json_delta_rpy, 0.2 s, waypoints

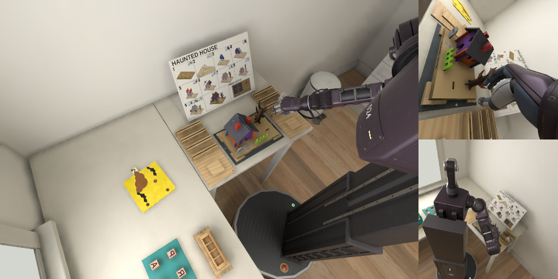R 235 -339 116, 29 -24 -93, 93 28 23, 25, tips 12 21 104, 20 59 105, 5 59 105, -8 34 55, -18 33 50. Base. Camera 362 359 921, 14 -49 -86, -95 -32 3

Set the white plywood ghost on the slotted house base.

{"arm": {"position": {"x": -4.0, "y": -31.0, "z": 6.0}, "rotation": {"roll": 5.0, "pitch": -0.1, "yaw": -8.6}, "grip": 0.34, "thumb": {"thumb_x": -0.1, "thumb_y": -1.3, "thumb_z": 0.3}, "index": {"index_x": 0.2, "index_y": 0.5, "index_z": 0.1}, "middle": {"middle_x": 0.0, "middle_y": 0.6, "middle_z": 0.2}, "ring": {"ring_x": 0.0, "ring_y": 0.0, "ring_z": 0.2}, "little": {"little_x": -0.2, "little_y": 0.1, "little_z": -0.6}}, "base": {"forward": 0.0, "left": 0.1, "turn_left": 0.0}}
